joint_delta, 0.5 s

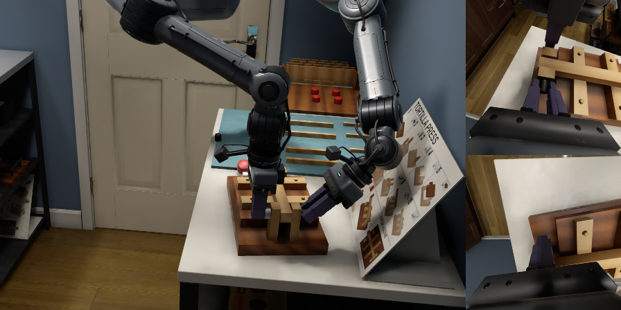R joints 80 -7 -113 48 -68 7 75, 550 12 94, 0 -1 -100, -96 29 0, 0. L joints 80 19 -134 50 -12 57 -131, 582 117 94, -20 -67 -71, -96 28 0, 19. Torso joints 689. Base. Camera 1497 -471 759, -82 36 -45, 38 93 5

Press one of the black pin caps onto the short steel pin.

R499511505516506494501500 L496502506500505501501515 B500500500
